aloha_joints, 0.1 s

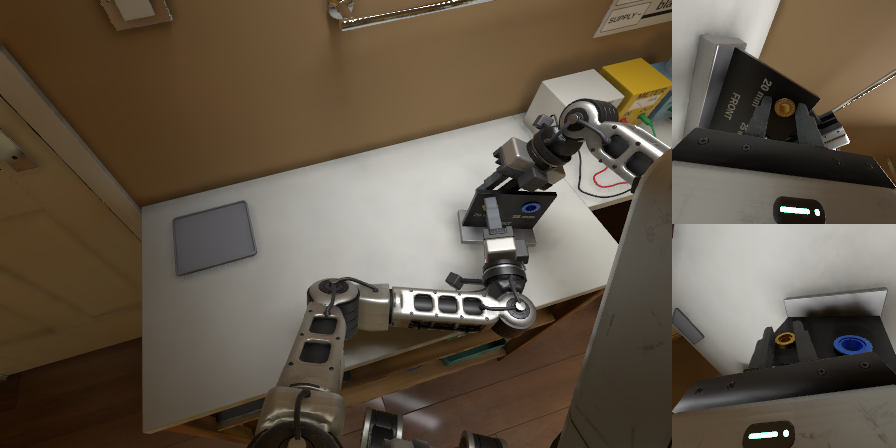R joints 94 8 -101 44 -56 75 22, 579 -2 98, -7 43 -90, 14 -89 -44, 27. L joints 52 9 -85 93 -37 -91 18, 543 -6 94, 99 15 0, -4 30 95, 35. Torso joints 294. Base. Camera 84 174 690, 52 15 -84, 22 -98 -4
[0.905, 0.150, -1.488, 1.625, -0.654, -1.592, 0.306, 0.32, 1.638, 0.131, -1.762, 0.760, -0.975, 1.305, 0.390, 0.24, 0.294, 0.000, 0.000, 0.000]

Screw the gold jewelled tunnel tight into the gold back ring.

[0.891, 0.146, -1.474, 1.619, -0.673, -1.582, 0.366, 0.32, 1.638, 0.131, -1.762, 0.760, -0.974, 1.305, 0.391, 0.01, 0.295, 0.000, 0.000, 0.000]
